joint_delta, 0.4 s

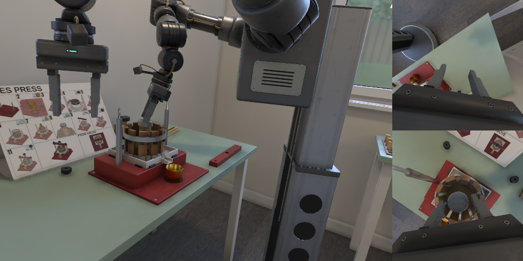R joints 101 3 -111 126 -69 -23 9, 425 -31 959, 32 14 -94, 38 -92 0, 63. L joints 126 54 -125 124 -74 14 -92, 430 370 1057, 1 0 -100, 93 38 1, 54. Torso joints 777. Base. Camera 146 823 1174, 11 -96 -27, -99 -14 9

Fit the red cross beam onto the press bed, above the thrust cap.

R536558530510537592306500 L503499501501498503502500 T498 B500500500
